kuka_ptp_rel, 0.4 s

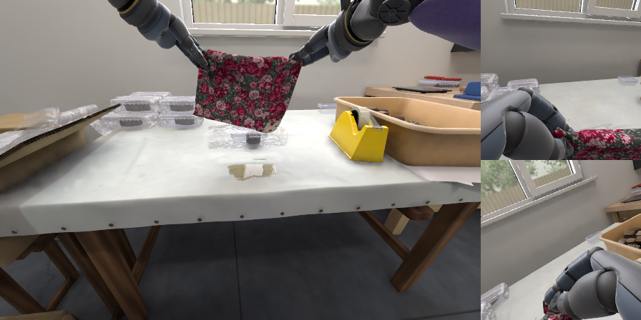R joints 72 39 -56 104 19 -63 127, 695 -175 1002, 62 64 -46, 71 -70 -1, 0, tips 18 39 106, 26 42 107, 7 42 107. L joints 111 24 -103 77 80 -33 82, 700 30 1000, 6 -66 -75, -100 -8 -1, 0, tips 16 -35 105, 26 -41 107, 7 -41 107. Torso joints 245. Head -6 27. Camera 263 -9 987, 88 -9 -47, -10 -100 0

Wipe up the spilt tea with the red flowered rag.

R: PTP_REL {A1 -0.69, A2 0.26, A3 0.04, A4 -0.81, A5 0.27, A6 2.42, A7 -0.60}
L: PTP_REL {A1 -0.12, A2 -1.37, A3 -0.48, A4 -1.85, A5 0.96, A6 -1.75, A7 -2.51}
